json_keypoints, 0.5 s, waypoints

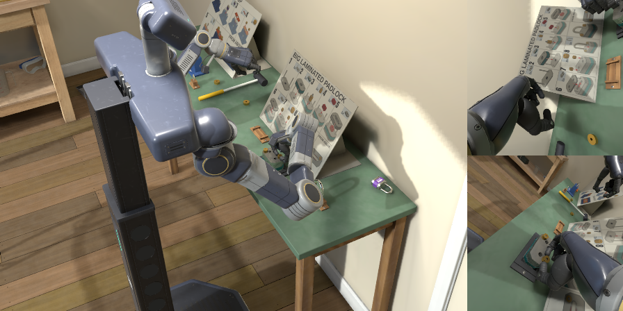R 429 74 56, 0 0 -100, -9 100 0, 8, tips 19 31 106, 18 63 108, 6 45 70, -10 42 62, -22 40 56. L 496 426 183, 49 13 -86, -64 73 -25, 14, tips 17 -26 106, 17 -68 108, 7 -43 74, -10 -40 66, -22 -39 59. Base. Camera -298 -1254 1346, 30 71 -64, 90 -42 -5
{"right": {"points": [428.8, 73.8, 176.3, 429.9, 60.1, 56.3, 427.4, 87.8, 56.4], "thumb": [18.7, 31.2, 106.1], "index": [17.7, 63.1, 108.1], "middle": [6.3, 45.0, 69.9], "ring": [-9.8, 42.1, 61.9], "little": [-21.9, 40.1, 55.9]}, "left": {"points": [437.1, 410.6, 286.8, 484.6, 438.2, 178.8, 506.5, 413.3, 187.5], "thumb": [17.1, -26.2, 106.4], "index": [17.1, -68.0, 107.7], "middle": [6.6, -43.2, 73.7], "ring": [-9.7, -40.4, 65.6], "little": [-21.5, -39.3, 59.2]}, "base": [0.0, 0.0, 0.000]}

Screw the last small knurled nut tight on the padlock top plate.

{"right": {"points": [428.7, 74.3, 176.6, 429.5, 64.6, 56.6, 427.6, 84.6, 56.6], "thumb": [9.5, 37.8, 105.5], "index": [26.3, 54.2, 107.3], "middle": [6.2, 45.0, 70.0], "ring": [-9.8, 42.0, 61.5], "little": [-21.6, 40.1, 55.6]}, "left": {"points": [437.1, 410.7, 286.8, 484.4, 438.5, 178.7, 506.6, 413.2, 187.5], "thumb": [17.4, -26.3, 106.4], "index": [16.9, -68.0, 107.6], "middle": [6.6, -43.9, 73.0], "ring": [-9.8, -40.4, 65.7], "little": [-21.4, -39.5, 58.6]}, "base": [-0.2, 0.1, 0.000]}
